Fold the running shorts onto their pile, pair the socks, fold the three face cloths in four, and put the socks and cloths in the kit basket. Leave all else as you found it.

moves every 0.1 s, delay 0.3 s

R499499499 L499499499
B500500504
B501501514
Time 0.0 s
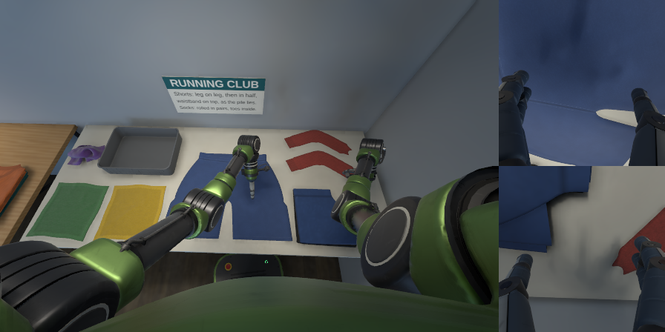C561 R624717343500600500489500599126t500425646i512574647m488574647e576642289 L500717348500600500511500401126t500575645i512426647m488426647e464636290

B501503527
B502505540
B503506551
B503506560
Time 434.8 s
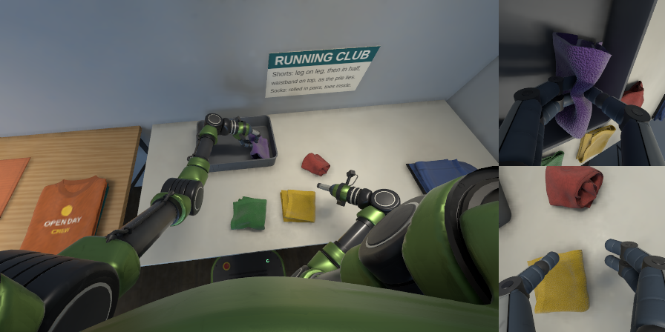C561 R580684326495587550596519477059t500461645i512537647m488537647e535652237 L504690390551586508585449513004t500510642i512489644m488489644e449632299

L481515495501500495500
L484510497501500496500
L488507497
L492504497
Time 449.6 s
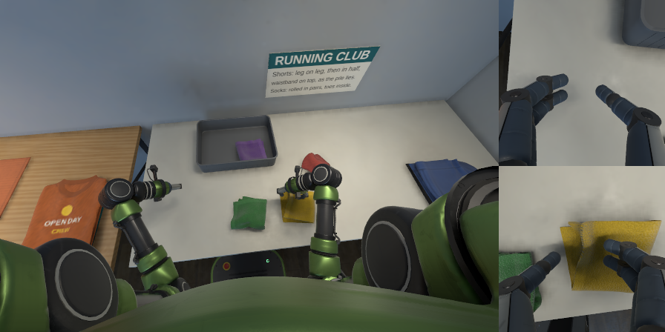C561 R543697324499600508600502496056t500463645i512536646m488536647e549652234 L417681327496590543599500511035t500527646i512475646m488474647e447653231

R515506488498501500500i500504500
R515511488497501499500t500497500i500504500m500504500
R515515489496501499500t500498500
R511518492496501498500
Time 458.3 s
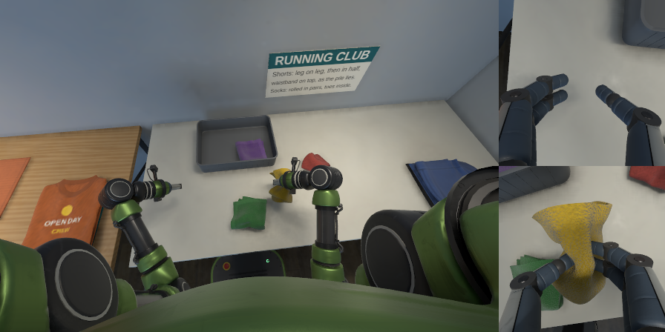C561 R535679329497595531600505496012t500486643i512515645m488514644e550651228 L417681327496590543599500511035t500527646i512475646m488474647e447653231

R476489512
R469487516502499500500
R465485519502499500500
R463486520502498500500
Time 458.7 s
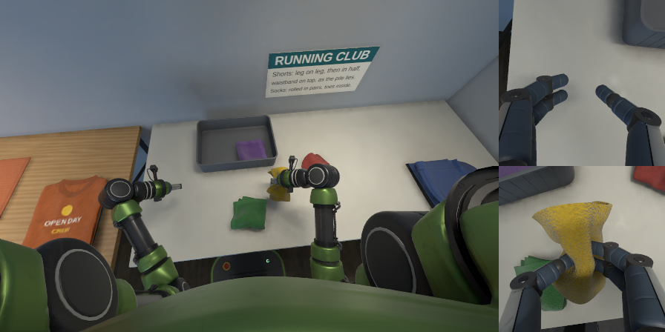C561 R532678331497595531600504496012t500486643i512515645m488514644e551651230 L417681327496590543599500511035t500527646i512475646m488474647e447653231

R463486521
R463488521501498501500
R463490522501498500500
R463492523
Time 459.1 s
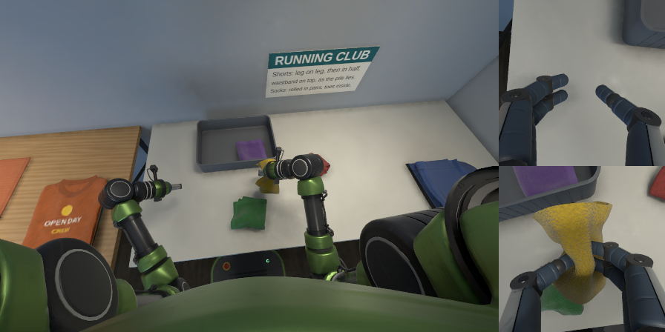C561 R519673338497594533600504498012t500486642i512515645m488514644e553653239 L417681327496590543599500511035t500527646i512475646m488474647e447653231

R463494524501498500500
R464496524
R464497524500498500500
R465499525499498500500
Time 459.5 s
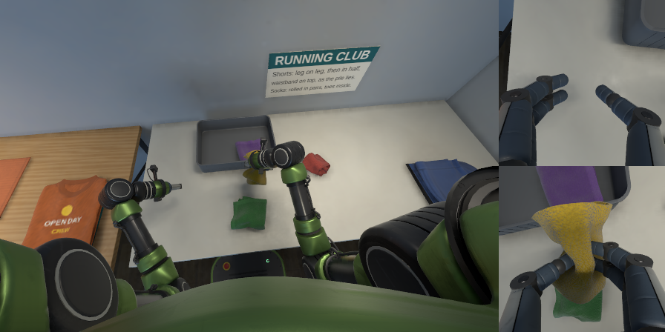C561 R506670346497594534600503499012t500486642i512515645m488514644e551654251 L417681327496590543599500511035t500527646i512475646m488474647e447653231

R465499526498498500500
R465500527498498500500
R465500527497498500500
R466500527497498500500
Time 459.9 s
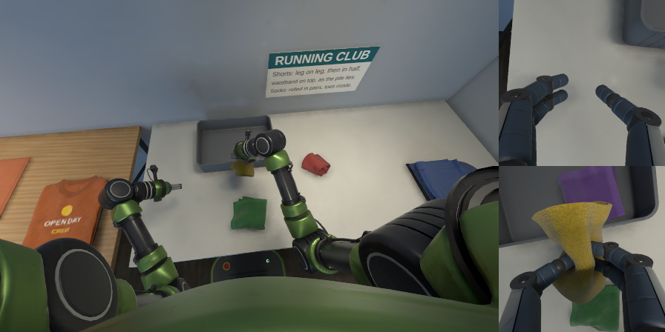C561 R493670356497594533600503501012t500486642i512515645m488514644e546653264 L417681327496590543599500511035t500527646i512475646m488474647e447653231

R467501528496499500500
R467501528496499500500
R467502529495498499500i500478490
R468504529494498499500
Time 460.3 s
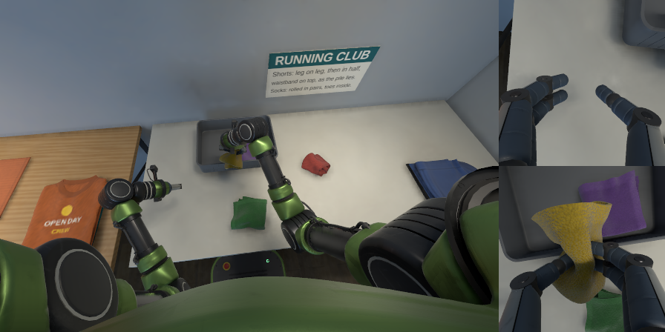C561 R482670364497596529600502503011t500486642i512515645m488514644e538649277 L417681327496590543599500511035t500527646i512475646m488474647e448653231

R471509529492498499500
R476516527491498499500
R482526522490498499500
R488534517491498500500
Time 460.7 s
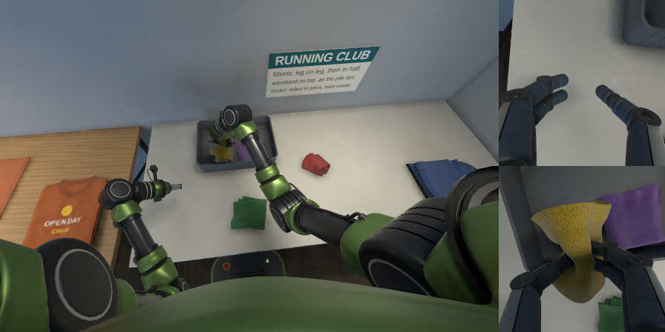C561 R470671375498597523600501504011t500486642i512515645m488514644e529642291 L417681327496590543599500511035t500527646i512475646m488474647e448653231

R493540510491498500500
R497541506492499499500
R499539502494499499500
R500535500496500499500
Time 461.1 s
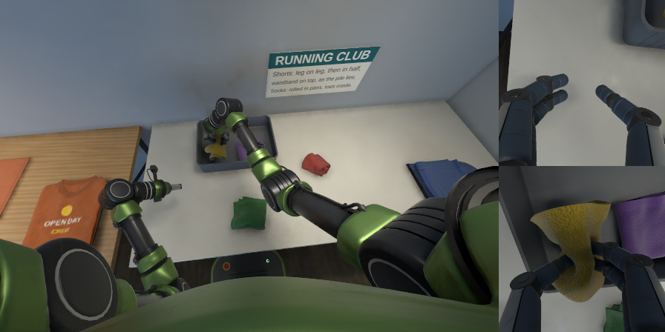C561 R462682384499600509600500506011t500486642i512515645m488514644e523633303 L417681326496590543599500511035t500527646i512475646m488474647e448653230

R501528499497500499500
R501520499498500499500
R501511499m500479491
hold
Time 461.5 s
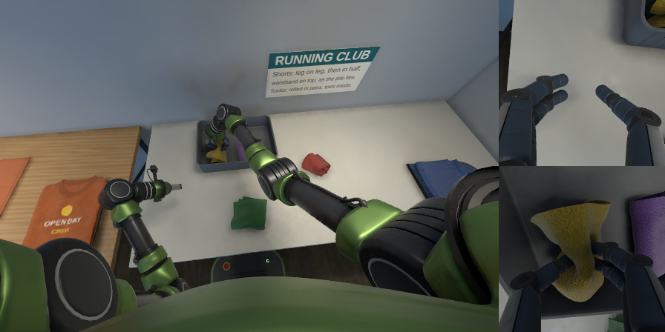C561 R461696385501600502600499507011t500486642i512515645m488514645e520626310 L417681326496590543599500511035t500527646i512475646m488474647e448653230

R501501499
hold
hold
R501499499500499500500 L501499499
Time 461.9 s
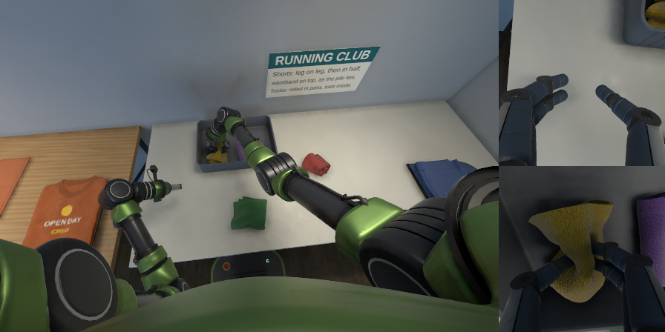C561 R461700385501600500600499506011t500486642i512515645m488514645e518623312 L417681326496590543599500511035t500527646i512475646m488474647e448653230

hold
R504500499
R507501500
R510503500
R510504500
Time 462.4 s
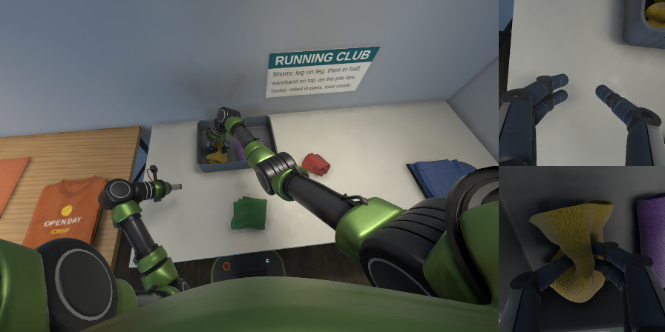C561 R461701385502600500600498507011t500486642i512515645m488514645e518623312 L417681326496590543599500511035t500527646i512475646m488474647e448653230

R508504499
R506504499t500525487i500479491m500480491
R505504499500499499500t500524487
R505505499t500523488i500480492m500481492
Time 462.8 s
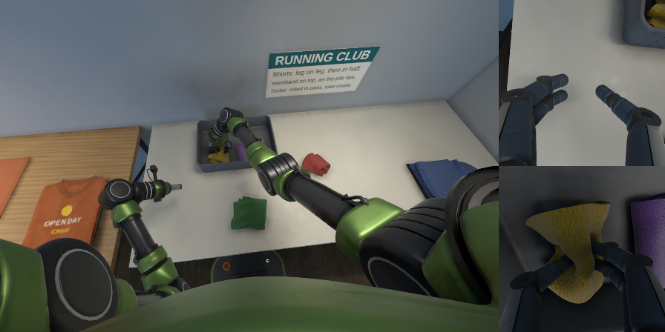C561 R464702386501600500600499507011t500486642i512515645m488514645e520624312 L417681326496590543599500511035t500527646i512475646m488474647e448653230

R504504500t500517493i500485495m500486495
R504505499500500500500t500502499i500498499m500499499
R502504499t500492502i500506501m500507501
R500505498t500490502i500508501m500508501
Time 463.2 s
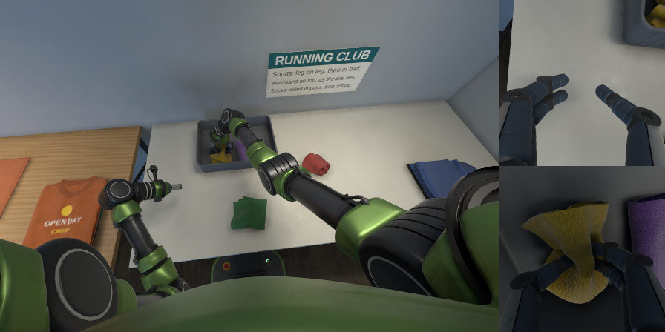C561 R466703386502600500600498507011t500486642i512515645m488514645e520624313 L417681326496590543599500511035t500527646i512475646m488474647e448653230

R499504498500500500500t500488502i500511501m500510501
R498503498t500490502i500510501m500509501
R498503498t500488501i500513501m500512500
R498503498t500490501i500511501m500510500
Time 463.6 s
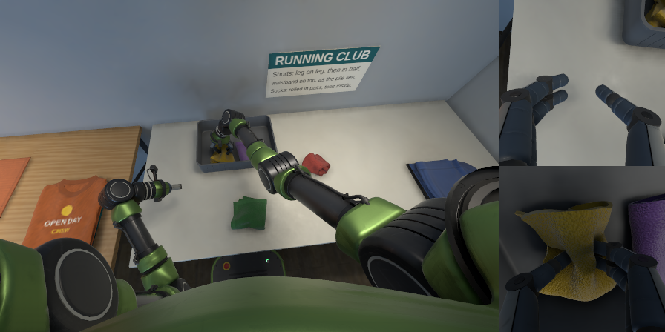C561 R466705386502600500600498507026t500478644i512520646m488521646e520623313 L417681326496590543599500511035t500527646i512475646m488474647e448653231

R499503498i500510501m500508500
Rt500498500i500504501m500503500
Rt500511498i500492499m500491499
Rt500524493i500481496m500481496
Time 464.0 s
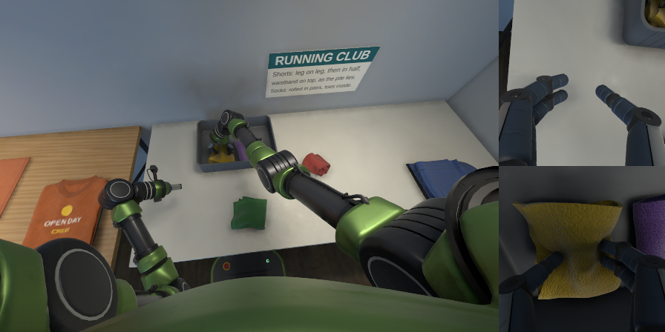C561 R465705386502600500600498507048t500466646i512531646m488532646e519622314 L417681326496590543599500511035t500527646i512475646m488474647e448653231

Rt500533487i500473492m500473492
Rt500525490i500479494m500479494
Rt500512497i500487498m500488498
Rt500505500i500492499m500493499
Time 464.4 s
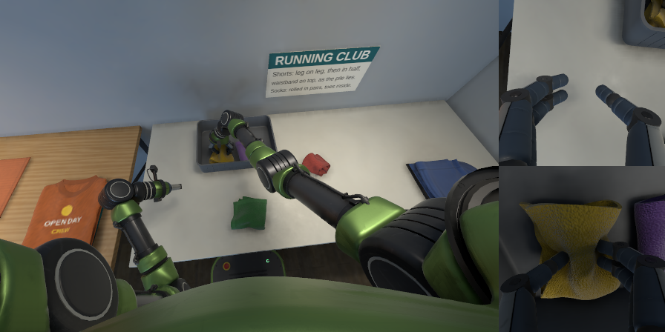C561 R465706386502600500600498507026t500480642i512523644m488523645e519622314 L417681326496590543599500511035t500527646i512475646m488474647e448653231

Rt500502501i500495500m500496500
Rt500501501i500496500m500497500
Rt500499502i500498501m500498501
Rt500498502i500499501m500499501
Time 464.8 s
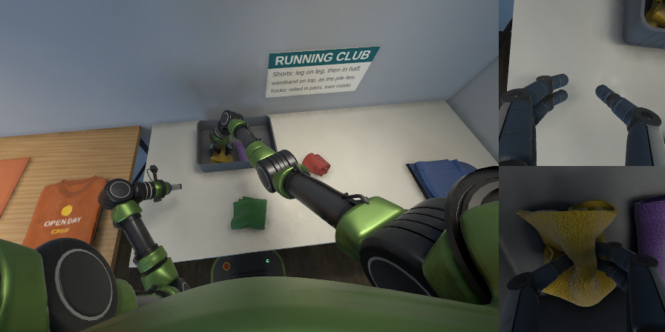C561 R465706386502600500600498507016t500485641i512518645m488518645e519622314 L417681326496590543599500511035t500527646i512475646m488474647e448653230

Rm500499500
R501501498t500499501
Ri500499500m500499500
Rt500499501
hold
Ri500499500m500499500
R500501498t500496501i500503500m500503500
R499501498t500495500i500504500m500504500
R498501498t500486500i500514500m500513500
R498501498t500495500i500506500m500505500
R498500498t500487501i500513501m500512500
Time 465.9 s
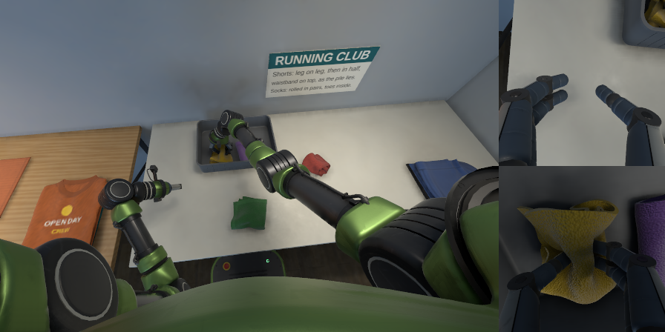C561 R464705386502600500600498507024t500479645i512520646m488520647e519622314 L417681326496590543599500511035t500527646i512475646m488474647e448653231

Rt500492501i500508501m500508500
R499500498t500485500i500515500m500515499
R498500498t500490500i500509500m500509500
Rt500487499i500513499m500509500
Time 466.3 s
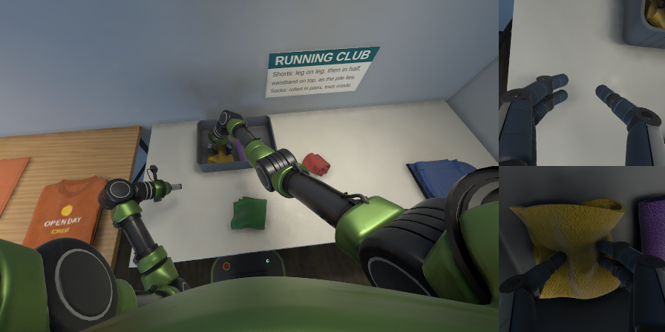C561 R463705386502600500600498507041t500470645i512529646m488529647e518621314 L417681326496590543599500511035t500527646i512475646m488474647e448653230

R498499499t500488499i500505499m500504500
R498499499t500489499i500502500
R497499498t500490499i500501500m500503500
R497499498t500494500
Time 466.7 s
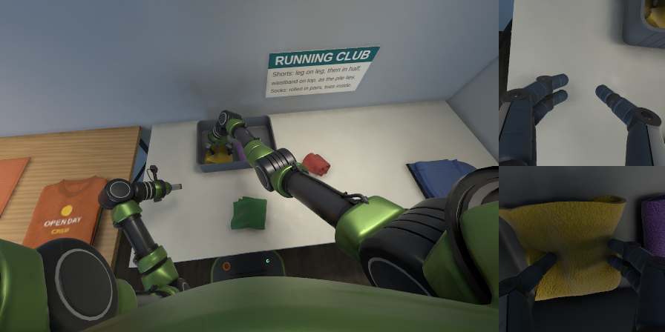C561 R462705385502600500600498507067t500457645i512542647m488541646e518621314 L417681326496590543599500511035t500527646i512475646m488474647e448653230

hold
Rt500500501
R500499499t500506501i500496500m500496500
Rt500514501i500492500m500491500
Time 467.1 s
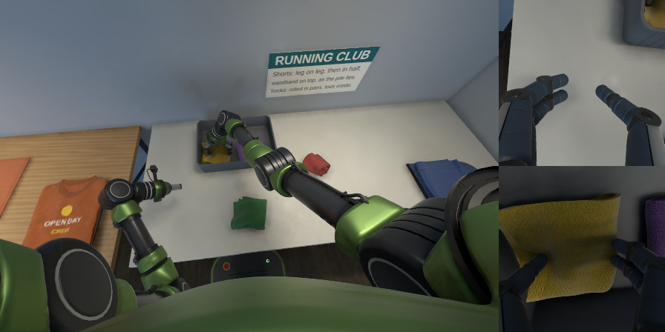C561 R461705385502600500600498507082t500446644i512545646m488545646e517620315 L417681326496590543599500511035t500527646i512475646m488474647e448653230

Rt500520500i500487500m500487500
Rt500518499i500487499m500487499
Rt500511499
Rt500506499i500493499m500493499
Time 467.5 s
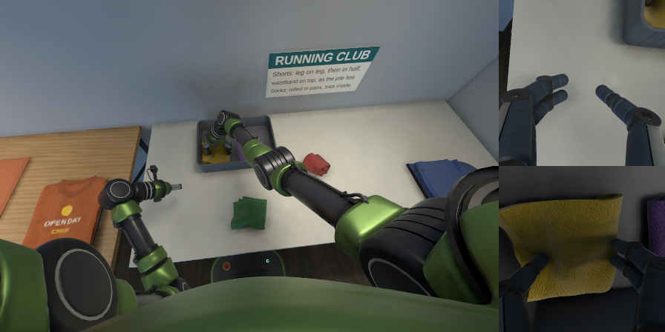C561 R461705385502600500600498507075t500450645i512543646m488542646e517620315 L417681326496590543599500511035t500527646i512475646m488474647e448653230

R502497498t500503500i500496500m500496500
R502491498t500497501i500503501m500503501
R502482497t500495501i500506501m500507501
R501472496t500485501i500517501m500518501
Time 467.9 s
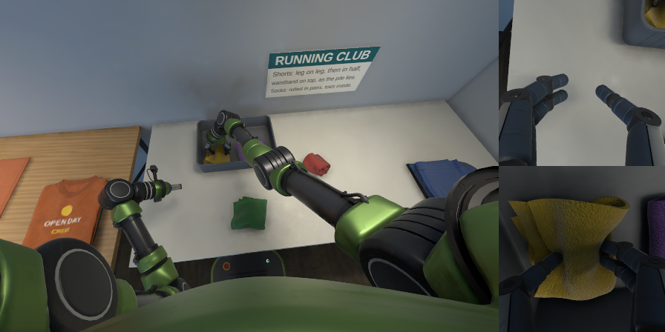C561 R461705385502600500600498507048t500466644i512531645m488531646e517620315 L417681326496590543599500511035t500527646i512475646m488474647e448653230

R502466494501500500500t500496500i500506500m500507500
R504462493503500501500t500491500i500511500m500510500
R507463492504500501500t500498500i500503500m500503500
R509465491505500501500
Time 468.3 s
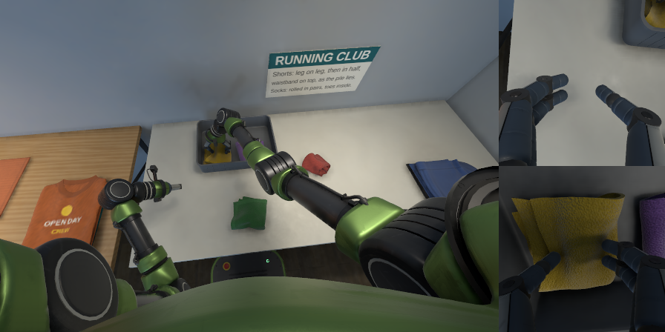C561 R461700384502600500600498507058t500461645i512536647m488536647e518624312 L417681326496590543599500511035t500527646i512475646m488474647e448653230

R510469491506500501500t500502500i500498500m500498500
R510474492506500501500t500509499i500493499m500493499
R509479493506500501500t500504500i500496500m500496500
R508484494505500501500t500509499i500493499m500493499
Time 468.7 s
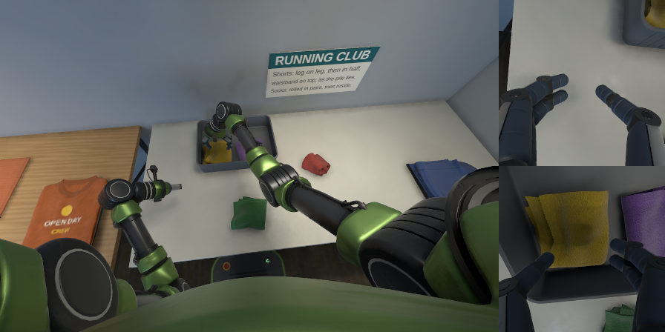C561 R463687382501600505600499507072t500455646i512544647m488544647e522631305 L417681326496590543599500511035t500527646i512475646m488474647e448653230

R507487495504500501500t500500501i500499500m500499500
R506491496503500501500
R504493497503500501500
Rt500499500
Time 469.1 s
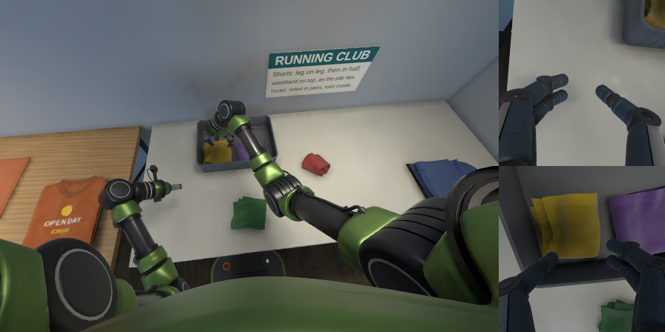C561 R466679380499599512600500507060t500461645i512538646m488538646e525636300 L417681326496590543599500511035t500527646i512475646m488474647e448653230

hold
hold
R501498499 L501498499
R501494499e499494502 L501494499e499495501
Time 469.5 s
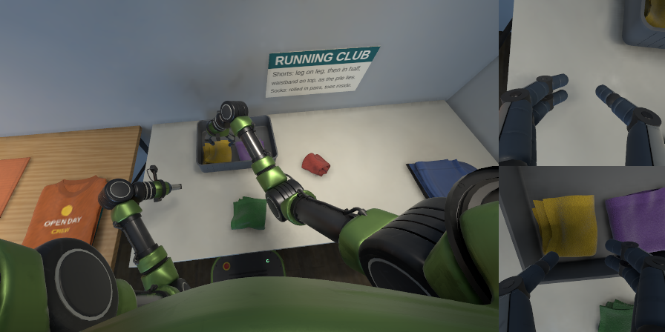C561 R467677379498599516600500507060t500461646i512538646m488538646e526638297 L417681326496590543599500511035t500527646i512475646m488474647e448653230

R501487499e499486502 L501487499e499488501
R501478499e499478502 L501479499e499480501
R501471499e499474502 L501472499e499476502
R501469499500500500500e499473502 L500469499e499475502
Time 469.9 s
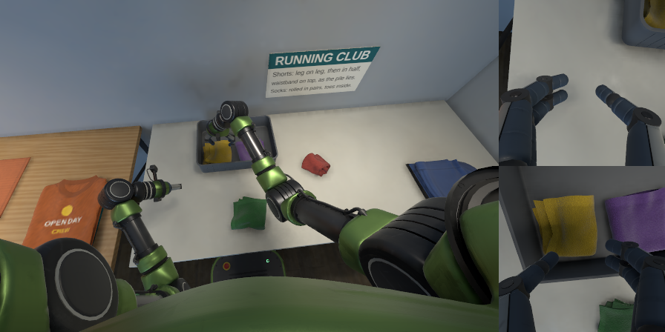C561 R467676379498599516600500507060t500461646i512538646m488538646e526639297 L417680326496590543599500511035t500527646i512475646m488474647e448654230

R501470499e499473502 L500469499e498475502
R501473499e499474502 L501472499e499475501
R500475499e499474501 L501475499e499475501
R500475499e499474501 L501476499e500475500
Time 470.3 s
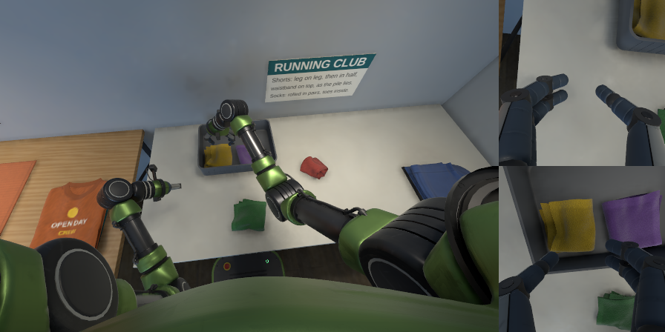C561 R467675379499599516600500507060t500461646i512538646m488538646e526639297 L417679326496590543599500511035t500527646i512475646m488474647e448655231

R501475499e500474501 L501476499e500475500
R501474499e500474501 L501474499e499475501
R501475499e500474501 L501475499e499475501
R501480499e500475500 L501479499e500475500
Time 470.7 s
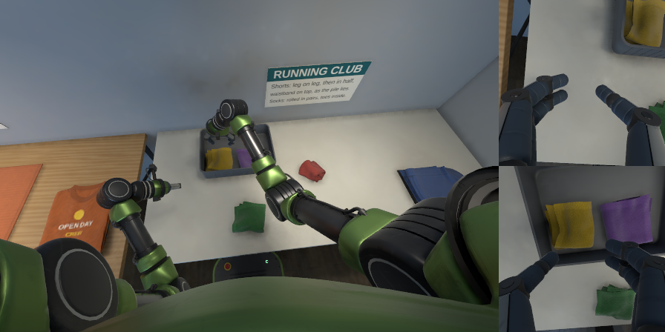C561 R467675379499599516600500507060t500461646i512538646m488538646e526639297 L417679326496590543599500511035t500527646i512475646m488474647e447655231

R501487499e500481500 L501487499e500481499
hold
hold
hold
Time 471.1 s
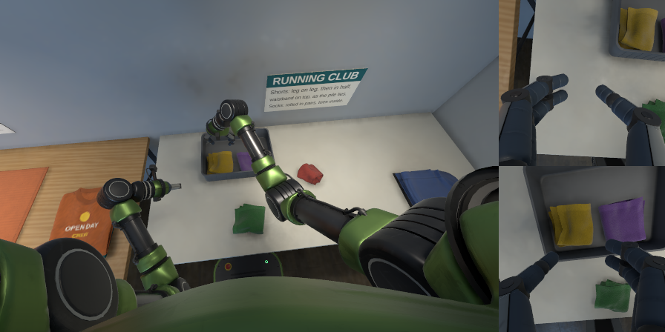C561 R467676379499599516600500507060t500461646i512538646m488538646e526639297 L417680326496590543599500511035t500527646i512475646m488474647e448654231

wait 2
B495501500
B482504500
B467507500
B456510500
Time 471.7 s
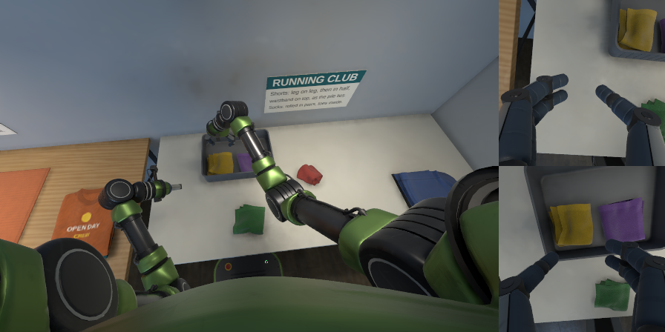C561 R467677379499599516600500507060t500461646i512538646m488538646e526638297 L417681326496590543599500511035t500527646i512475646m488474647e448653230

B452511500
B456510500
B468507500
B485503499
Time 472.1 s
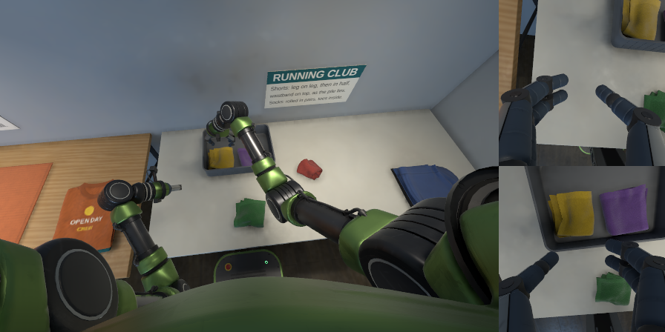C561 R467677377498599515600500507060t500461646i512538646m488538646e526638290 L417681324496590543599500511035t500527646i512475646m488474647e448653223

hold
hold
hold
hold
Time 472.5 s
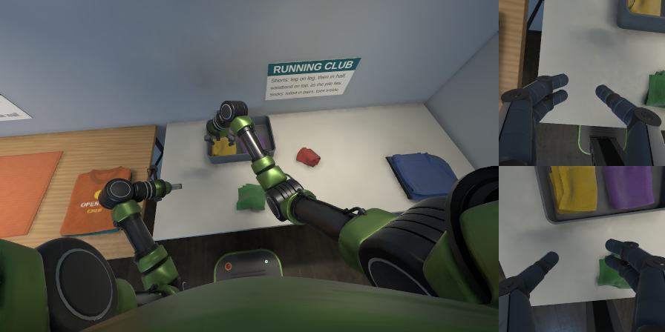C560 R467675382499599517600500507060t500461646i512538646m488538646e527638303 L417680329496589544599499511035t500527646i512474646m488474647e448654236

hold
hold
hold
hold
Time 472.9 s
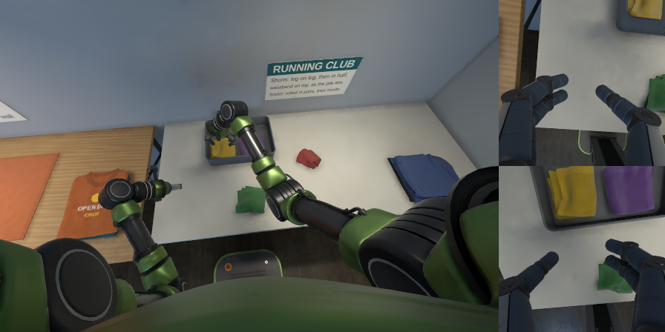C561 R467677378499599515600500507060t500461646i512538646m488538646e526638295 L417681325496590543599500511035t500527646i512474646m488474647e447653228

hold
hold
hold
R510500493501499500500t500501500i500499501m500499501 L509504499499500500500m500501500
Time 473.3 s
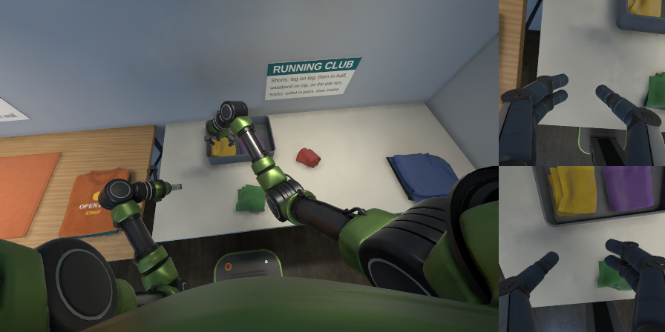C560 R467676380499599516600500507060t500461646i512538646m488538646e526638299 L417680327496590544599500511035t500527646i512474646m488474647e448653232

R521502490503499500500t500504499i500497500m500497500 L519511502498500500500t500499500
R535505487504498500500t500503500 L531519506496500500500t500495499i500503500m500503500
R545508485505497500500t500508499i500494499m500494499 L539524509495500500500t500498500i500501500m500501500
R550510483505496500500t500502500i500498500m500498500 L543527511495500499500t500496499i500503500m500503500
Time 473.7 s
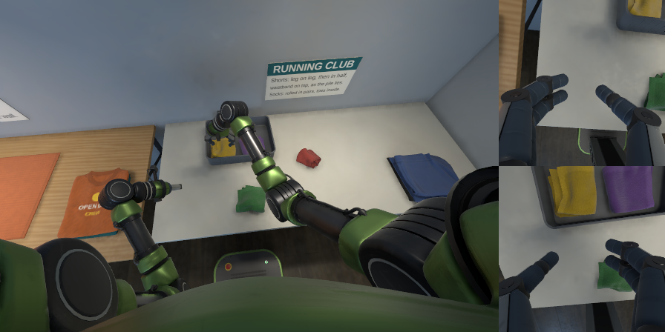C561 R468677379499599516600500507060t500461646i512538646m488538646e527638296 L418681326496590543599500511035t500527646i512474646m488474647e448653230

R552511483505496500500t500508499i500494500m500494500 L543528510495500499500t500500501i500500501m500501500
R552512484504497500500t500500501i500499501m500499501 L543527509495500499500t500501500i500501500
R551512485504497499500t500505500i500496500m500496500 L542526509495500499500t500501500
R551513486503497499500t500499500i500499500m500499500 L541526509494501499500
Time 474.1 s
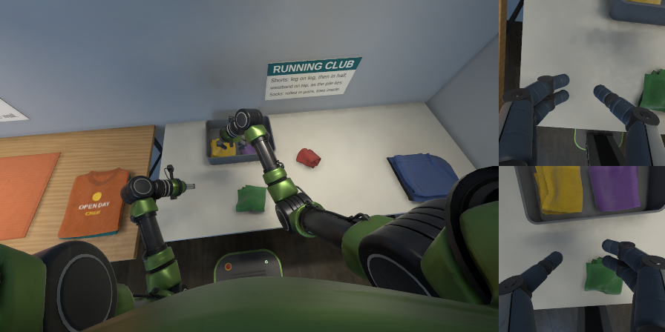C561 R482679374498598521599500511049t500467645i512533646m488533646e535645288 L430689330496593538599500511030t500524645i512476646m488476646e446653228

R551513487503496499500t500501500i500499500 L540526509494501499500
R552515489502496499500i500499500m500499500 L540525509494501499500
R552515490502497499500t500502500i500498500m500498500 L540525509494500499500
R551516491502497499500t500505499i500496499m500496499 L539524508494500499500t500497499i500503499m500503499
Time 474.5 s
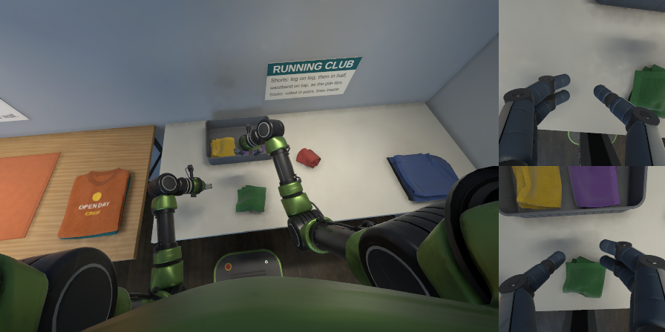C561 R500684369497596526599499515043t500470645i512530646m488530647e543650277 L445699333496595531599500511030t500524645i512477646m488477646e443653229

R551517491502497499500t500502500i500497500m500497500 L537524507494501499500t500501500i500499500m500499500
R550517492501497498500t500505499i500497499m500496499 L537523507494501499500t500496499i500503499m500503499
R550518493501497498500t500510498i500492499m500492499 L536522508494501499500t500491498i500506499m500506499
R550519493501497498500t500502500i500499500m500499500 L535522508494501499500t500486495i500511497m500511497
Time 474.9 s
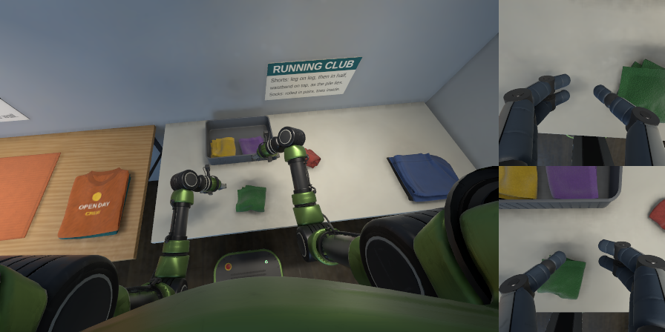C561 R518689366496596529598498519040t500471645i512529646m488529646e549652269 L459709336497597523599501511029t500523645i512477646m488477646e441654235

R549520494501497499500t500506498i500494499m500495499 L534521507494502499500t500503501i500498501m500498501
R545518496501497499500t500496502i500501501m500502501 L531519505494502499500t500507503i500496502m500496502
R540516497t500497501i500502501 L527516505495501499500m500494502
R532513498500498499500t500496502i500502501m500502501 L521513503496501499500
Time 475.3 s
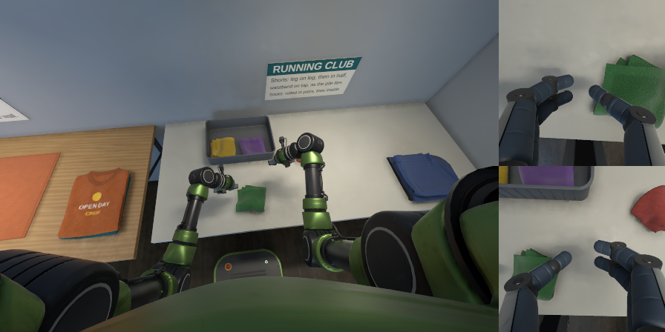C561 R536696363496595530597496523027t500479644i512523645m488523646e552653265 L472717339498599516600501509015t500515643i512483645m488483645e442654244

R524510498500499499500 L515509502497501499500t500501500i500499500
R514506498 L508505501
hold
hold
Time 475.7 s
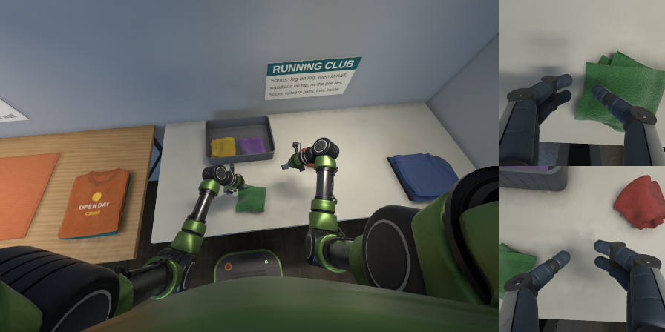C561 R551702362496595531596496526031t500476645i512524646m488524646e554653265 L482724341499600509600501508025t500522646i512479647m488479647e444653252

L500500499500500500500
hold
L500499499
hold
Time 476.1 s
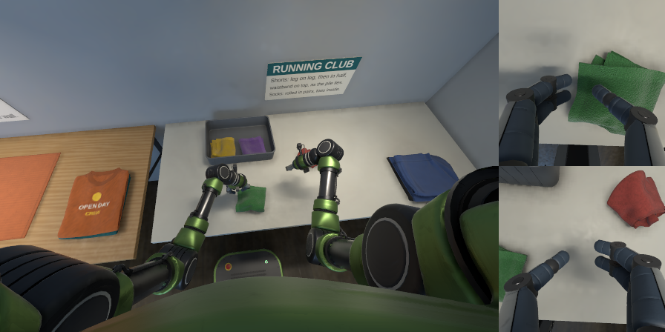C561 R555704362496595531596495527032t500475646i512524646m488524646e554653265 L484725341499600507600500507026t500522645i512479647m488479647e445653254

hold
R499498499
hold
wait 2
L501503500499501499500
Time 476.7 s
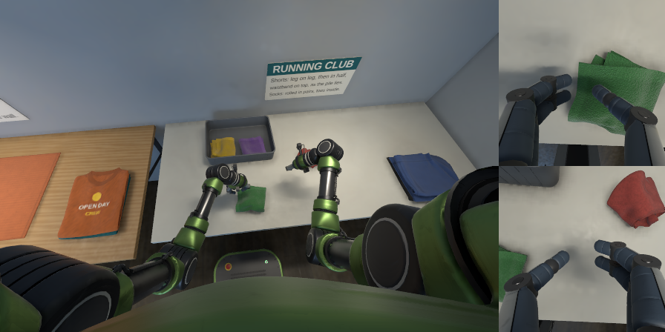C561 R555704362496595531596495527032t500475646i512524646m488524646e554653265 L484725341499600507600501507026t500522645i512479647m488479647e445653254

L502507500497501497500
L503512501495502496500
L503515501495502495500
L502517502496502496500
L501518500
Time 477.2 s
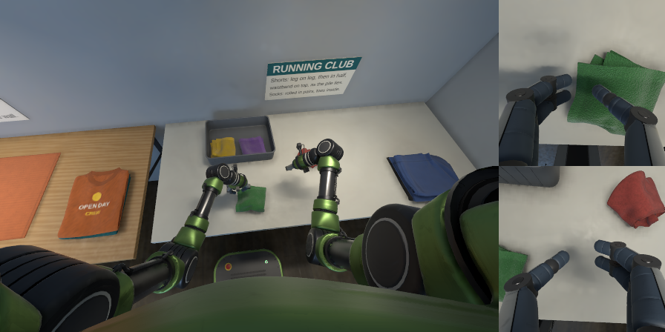C561 R555704362496595531596495527032t500475646i512524646m488524646e554653265 L485726342500600506600499506026t500522645i512479647m488479647e445653256

L501517500
L500515498
L500512499
L499509499t500501500
